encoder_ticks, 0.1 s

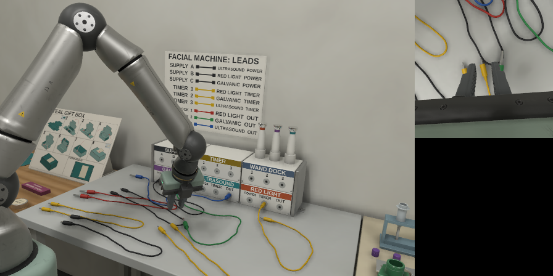R joints 12 28 -25 119 53 50 -132, 460 -156 78, 24 37 -90, 84 -54 0, 23. Torso joints 526. Base. Camera -272 -705 509, 82 51 -25, 53 -84 4
2190,2368,1767,3403,2650,2618,542,23,526,0,0,2048

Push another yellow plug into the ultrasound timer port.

2215,2404,1787,3384,2632,2639,462,23,526,0,0,2048
